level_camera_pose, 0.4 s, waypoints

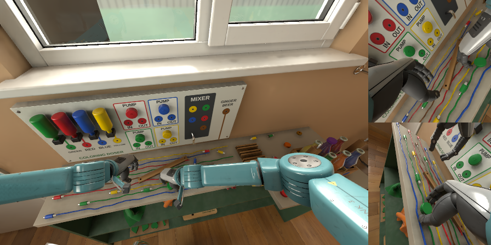R -62 624 254, 0 100 0, -80 0 60, 45, tips 15 17 124, 21 77 125, 4 77 126. L -211 538 266, 0 100 0, -14 0 -99, 35, tips 15 -22 124, 21 -72 126, 4 -72 126. Base. Camera 640, 0 69 72, 100 0 0
R485656314500600500420500560045t500500500i500500500m500500500 L447635316500600500486500401035t500500500i500500500m500500500 B500500500

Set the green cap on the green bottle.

R485656314500600500420500560035t500506500i500495500m500494500 L447635317500600500486500401035m500499500
